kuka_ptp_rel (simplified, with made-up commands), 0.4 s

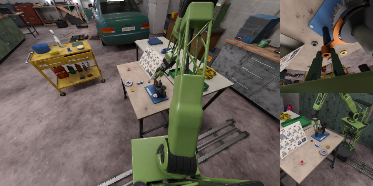R joints 13 40 117 53 32 -134, 771 -56 124, 12 40 -91, -96 29 0, 25. Torso joints 676. Base. Camera 17 186 793, 64 -7 -76, -11 -99 0

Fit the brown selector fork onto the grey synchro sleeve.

PTP_REL {A1 0.37, A2 -0.25, A3 0.88, A4 0.62, A5 -0.26, A6 -1.13}
GRIP(13.4)
